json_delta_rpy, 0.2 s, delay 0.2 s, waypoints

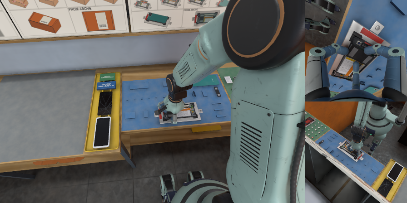R 359 76 844, 0 0 -100, 100 -1 0, 42, tips 0 -28 132, 25 14 132, -25 15 133. Base. Camera 42 203 1488, 53 -6 -85, -10 -99 0

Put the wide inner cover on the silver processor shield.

{"arm": {"position": {"x": 7.9, "y": 0.1, "z": 6.6}, "rotation": {"roll": -0.1, "pitch": -0.2, "yaw": 0.4}, "grip": 0.34, "thumb": {"thumb_x": 0.0, "thumb_y": -3.9, "thumb_z": 1.6}, "index": {"index_x": 2.3, "index_y": 1.1, "index_z": 0.4}, "middle": {"middle_x": -2.6, "middle_y": 1.9, "middle_z": 0.4}}, "base": {"forward": 0.0, "left": 0.3, "turn_left": 0.0}}
